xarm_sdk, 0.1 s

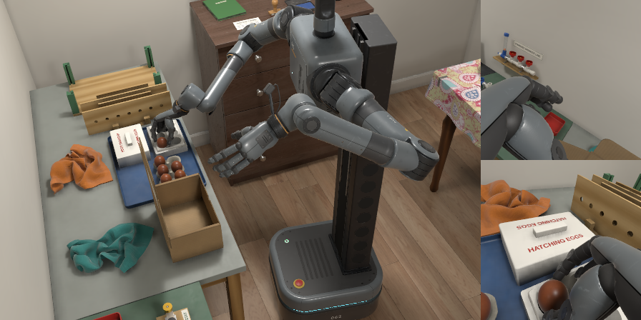R 612 -197 58, 24 38 -89, 78 -62 -5, 26, tips 16 17 124, 26 73 125, 6 45 64, -13 42 57. L 418 395 486, 68 -45 -57, -56 -83 -1, 96, tips 17 13 122, 29 -106 123, 6 -107 125, -18 -107 121. Base. Camera 496 1480 1456, -8 -73 -68, -98 16 -6
right.set_servo_cartesian([612.4, -197.3, 57.8, -176.6, -26.5, 50.1])
right.set_gripper_position(227)
right.move_thumb(16.2, 16.7, 123.8)
right.move_index(25.9, 72.8, 125.3)
right.move_middle(5.6, 44.9, 63.7)
right.move_ring(-13.5, 41.8, 56.8)
left.set_servo_cartesian([417.8, 395.3, 486.1, -179.0, -55.1, -34.7])
left.set_gripper_position(850)
left.move_thumb(16.9, 12.6, 122.0)
left.move_index(29.1, -106.0, 123.5)
left.move_middle(5.6, -106.9, 124.6)
left.move_ring(-18.0, -107.0, 121.0)
base.move(0.0, 0.0, 0.0)

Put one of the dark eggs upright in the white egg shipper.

right.set_servo_cartesian([612.4, -197.3, 57.8, -176.6, -26.4, 50.1])
right.set_gripper_position(300)
right.move_thumb(17.2, 10.7, 123.9)
right.move_index(26.9, 80.8, 125.3)
right.move_middle(5.6, 43.9, 68.7)
right.move_ring(-13.5, 40.8, 61.8)
